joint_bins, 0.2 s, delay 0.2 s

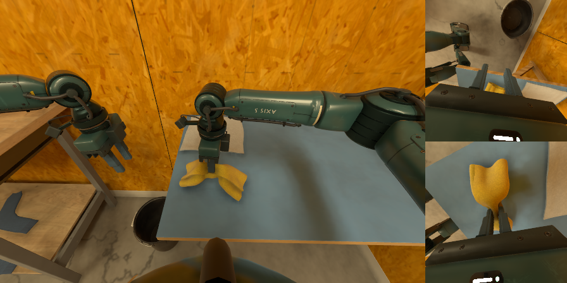R joints 92 13 -92 91 -89 88 -5, 438 11 879, 0 0 -100, 99 -12 0, 12. L joints 123 60 -124 113 -71 73 -45, 416 252 915, 1 -15 -99, 100 -1 1, 36. Torso joints 313. Base. Camera 114 2 1250, 76 2 -65, 2 -100 0

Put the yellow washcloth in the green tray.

129 128 129 128 129 129 127 16 128 128 128 128 128 128 128 83 128 128 128 128
